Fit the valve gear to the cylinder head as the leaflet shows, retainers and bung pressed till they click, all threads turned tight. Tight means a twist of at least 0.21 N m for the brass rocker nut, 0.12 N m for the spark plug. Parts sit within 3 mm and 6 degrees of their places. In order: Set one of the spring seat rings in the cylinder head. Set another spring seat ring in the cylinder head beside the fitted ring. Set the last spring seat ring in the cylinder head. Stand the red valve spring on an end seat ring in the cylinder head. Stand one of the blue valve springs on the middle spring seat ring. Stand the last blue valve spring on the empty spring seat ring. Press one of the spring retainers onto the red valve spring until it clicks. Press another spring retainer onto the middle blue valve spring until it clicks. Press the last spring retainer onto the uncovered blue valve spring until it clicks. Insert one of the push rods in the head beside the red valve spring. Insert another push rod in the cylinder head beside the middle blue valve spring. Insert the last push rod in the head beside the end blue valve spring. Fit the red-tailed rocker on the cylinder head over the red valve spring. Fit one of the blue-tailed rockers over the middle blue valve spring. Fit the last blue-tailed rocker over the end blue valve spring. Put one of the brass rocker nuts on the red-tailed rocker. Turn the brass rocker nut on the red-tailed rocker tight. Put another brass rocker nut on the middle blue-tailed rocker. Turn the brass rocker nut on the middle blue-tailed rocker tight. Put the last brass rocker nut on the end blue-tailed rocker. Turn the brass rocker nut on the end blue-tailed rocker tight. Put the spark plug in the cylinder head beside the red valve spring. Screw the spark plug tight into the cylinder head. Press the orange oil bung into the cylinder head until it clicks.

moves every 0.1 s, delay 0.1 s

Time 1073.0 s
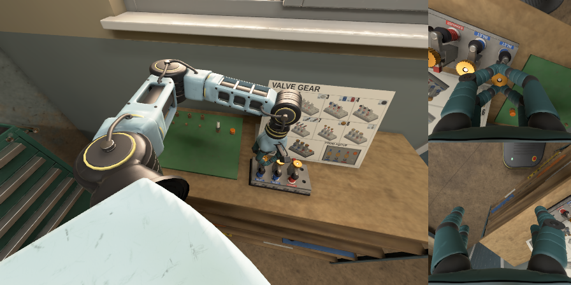C550 R604563230500600500438500578112t519434631i519566631m481566631r481434631e578500158 L545612327500600500400500504000t519503629i519495631m481497629r481504630e471553349 E551550

hold
hold
hold
hold
hold
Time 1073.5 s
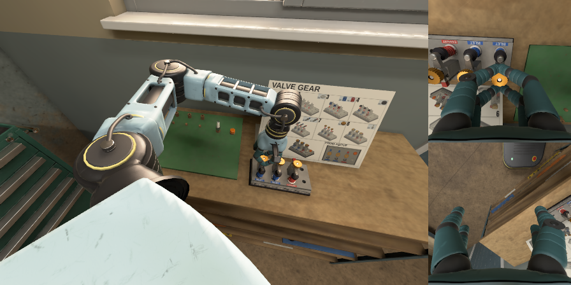C550 R604563230500600500438500578112t519434631i519566631m481566631r481434631e578500158 L545612327500600500401500517000t519503629i519495631m481497629r481504630e471553349 E551550

L498499499500495500500t499500500i500506497m500502499r500497498
L498499499500475500500t499507501i500496499m500494501r500505500
L498499499500453500500t499512502i500490500m500488502r500511501e502497500
L499499499500436500500t499512502i500489501m500488502r500512502
L499499499500427500500t500510501i500489501m500488502r500512502
L500499500500425500500t500504500i500492501m500492501r500506501
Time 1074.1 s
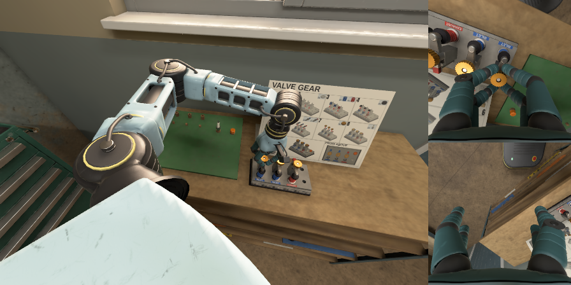C550 R604563230500600500438500578112t519434631i519566631m481566631r481434631e578500159 L545612327500600500405500469011t518514631i519487631m481487631r481513631e472552349 E551550

L500499500500424500500t500500499i500498500m500498500r500502500
L499499500500424500500t500499500i500501500m500501500
L499500500500423500500t500499500r500499500
L499500499500423500500
L499500499500423500500m500501500e500500500
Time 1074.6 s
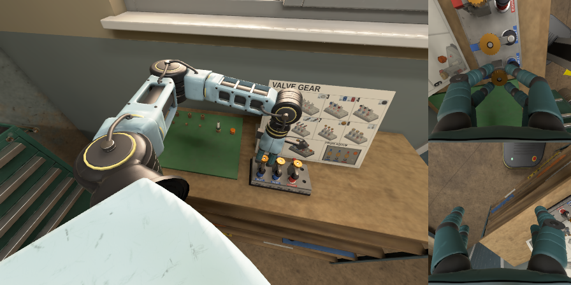C550 R605563230500600500438500578112t519434631i519566631m481566631r481434631e578500159 L545612327499600500478500402016t518516631i519484631m481484631r481516631e472553349 E551550

L499499499500424500500
L499499500500424500500
L499499500501424500500
L499500499501423500500
L499500499501423500500e501500500
